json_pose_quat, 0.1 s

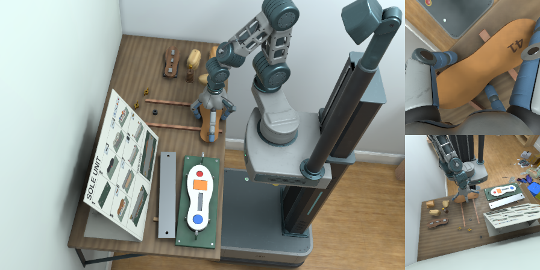R 314 -75 21, 0 0 -100, 100 7 0, 82, tips 0 -50 157, 124 0 138, 0 51 157, -124 0 138. Base. Camera 364 986 1357, -1 -58 -81, -100 -7 7
{"arm": {"position": [0.314, -0.075, 0.021], "rotation": [0.002, 0.683, 0.730, 0.000], "gripper": 0.082, "thumb": [0.000, -0.050, 0.157], "index": [0.124, 0.000, 0.138], "middle": [0.000, 0.051, 0.157], "ring": [-0.124, 0.000, 0.138]}, "base": [0.000, 0.000, 0.000]}

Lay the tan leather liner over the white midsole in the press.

{"arm": {"gripper": 0.058, "thumb": [0.000, -0.044, 0.157], "middle": [0.000, 0.039, 0.157]}}
